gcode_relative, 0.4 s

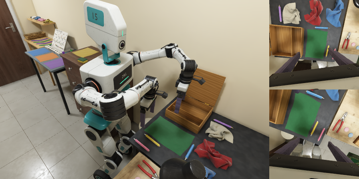R 338 -52 207, -1 0 -100, 0 -100 0, 128. L 491 78 278, 0 0 -100, 0 -100 0, 128. Base. Camera 583 -670 883, -39 72 -58, 88 47 0

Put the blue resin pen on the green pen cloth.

T1 G91 G1 X0.3 Y-0.4 Z-0.1
M100 (base) 0.0 0.0 -10.6
